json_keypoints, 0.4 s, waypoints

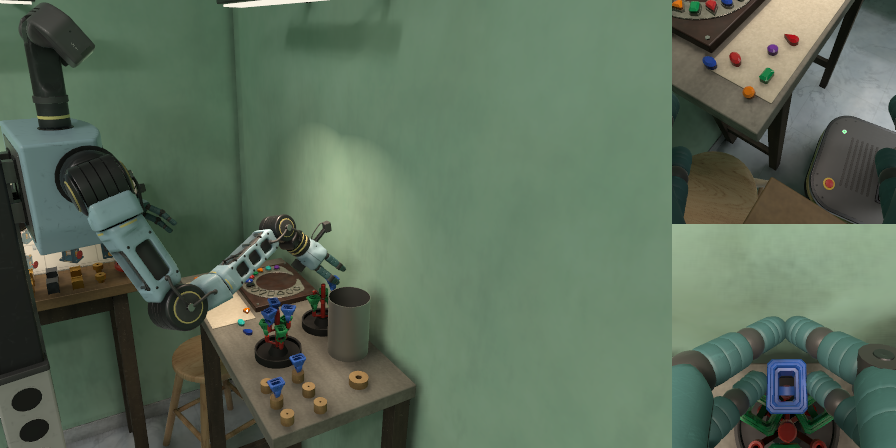R 608 -252 150, 73 -10 -68, -14 -99 0, 0, tips 19 -6 131, 19 8 131, -19 21 130, -19 -18 131. L 312 283 156, 27 -76 -59, -93 -37 5, 112, tips 19 66 131, 19 -66 131, -19 -66 131, -19 66 131. Base. Camera -127 -1200 741, 57 74 -36, 80 -61 2
{"right": {"points": [521.0, -240.0, 231.1, 609.5, -242.5, 149.6, 606.7, -262.3, 149.5], "thumb": [18.6, -5.8, 130.9], "index": [18.6, 7.5, 131.2], "middle": [-18.6, 20.6, 130.4], "ring": [-18.6, -17.5, 130.8]}, "left": {"points": [279.2, 373.8, 227.3, 251.2, 258.3, 159.4, 373.2, 307.5, 153.0], "thumb": [18.6, 66.1, 131.0], "index": [18.6, -66.2, 131.0], "middle": [-18.6, -66.1, 131.0], "ring": [-18.6, 66.2, 131.0]}, "base": [0.0, 0.0, 0.000]}

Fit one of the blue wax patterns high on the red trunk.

{"right": {"points": [520.4, -239.3, 229.9, 610.2, -237.5, 149.0, 605.9, -267.2, 149.1], "thumb": [18.6, -16.8, 130.9], "index": [18.6, 16.5, 131.2], "middle": [-18.6, 21.6, 130.4], "ring": [-18.6, -20.5, 130.8]}, "left": {"points": [279.3, 374.0, 227.2, 251.3, 258.5, 159.3, 373.3, 307.8, 153.0]}, "base": [0.0, -0.4, 0.000]}
